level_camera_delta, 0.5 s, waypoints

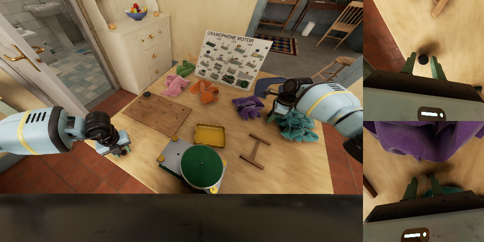R 484 516 423, 1 100 0, 50 0 87, 32. L -263 518 225, 0 100 1, 86 0 50, 38. Base. Head 0 52. Camera 537, 0 79 62, 100 0 0

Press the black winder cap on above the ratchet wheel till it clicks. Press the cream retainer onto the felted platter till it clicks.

R500500500500499500468 L500500500500500500462
